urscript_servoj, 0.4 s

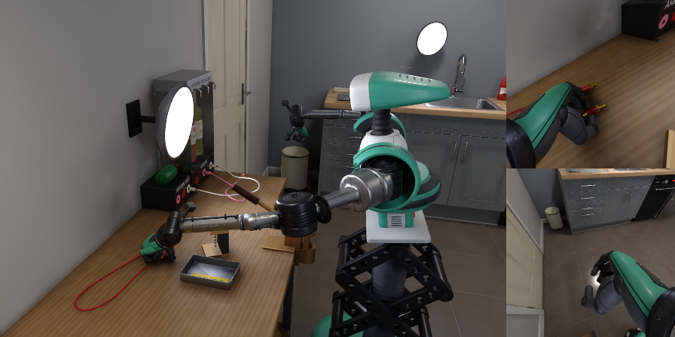R joints 85 93 -74 112 -129 102 -27, 434 -567 121, 48 -22 -85, -58 -80 -12, 12, tips 17 28 106, 17 66 108, 7 43 74, -10 40 66, -21 39 59. L joints 91 49 -97 50 125 -45 -20, 675 350 -4, -6 -32 -94, -98 20 -1, 3, tips 18 -34 106, 18 -60 108, 6 -43 75, -10 -40 66, -21 -40 59. Torso joints 214. Base. Camera 165 1324 720, 22 -90 -37, -97 -24 2
servoj([1.4810, 1.6154, -1.2963, 1.9594, -2.2577, 1.7790, -0.4635]) # right
rq_move(224) # right
set_thumb([0.017, 0.028, 0.106]) # right
set_index([0.017, 0.066, 0.108]) # right
set_middle([0.007, 0.043, 0.074]) # right
set_ring([-0.010, 0.040, 0.066]) # right
set_little([-0.021, 0.039, 0.059]) # right
servoj([1.5907, 0.8552, -1.6855, 0.8718, 2.1901, -0.7918, -0.3532]) # left
rq_move(247) # left
set_thumb([0.018, -0.034, 0.106]) # left
set_index([0.018, -0.060, 0.108]) # left
set_middle([0.006, -0.043, 0.075]) # left
set_ring([-0.010, -0.040, 0.066]) # left
set_little([-0.021, -0.040, 0.059]) # left
set_torso([0.214])
set_base([0.000, 0.000, 0.0000])

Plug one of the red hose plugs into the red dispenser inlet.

servoj([1.4812, 1.6145, -1.2960, 1.9591, -2.2579, 1.7800, -0.4636]) # right
rq_move(223) # right
set_index([0.017, 0.066, 0.107]) # right
set_middle([0.007, 0.043, 0.075]) # right
set_little([-0.021, 0.040, 0.059]) # right
servoj([1.5877, 0.8530, -1.6849, 0.8671, 2.1918, -0.7929, -0.3569]) # left
rq_move(254) # left
set_thumb([0.022, -0.061, 0.087]) # left
set_index([0.025, -0.034, 0.088]) # left
set_middle([0.006, -0.043, 0.070]) # left
set_ring([-0.010, -0.040, 0.063]) # left
set_little([-0.021, -0.040, 0.056]) # left
set_base([0.000, 0.000, -0.0006])
